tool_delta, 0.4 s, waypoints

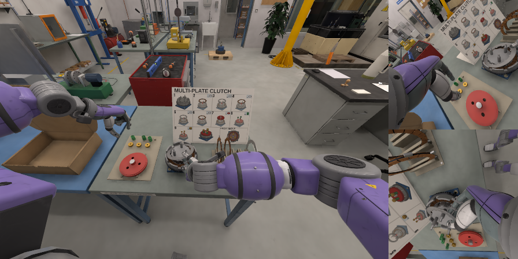R -36 477 308, -50 25 83, 17 97 -19, 13, tips 14 24 124, 24 53 125, 6 52 125, -10 43 55. L -283 365 363, 0 100 0, -45 0 -89, 22, tips 15 -21 125, 15 -72 126, 6 -43 74, -10 -40 66. Base. Head 14 45. Camera 1437, 0 70 71, 100 0 0

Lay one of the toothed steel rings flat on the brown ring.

R500515477500501501499t500499500i500500500m500500500r500500501 L500500500500500500499t500500499i500499499m500500500r500500500 B500500500
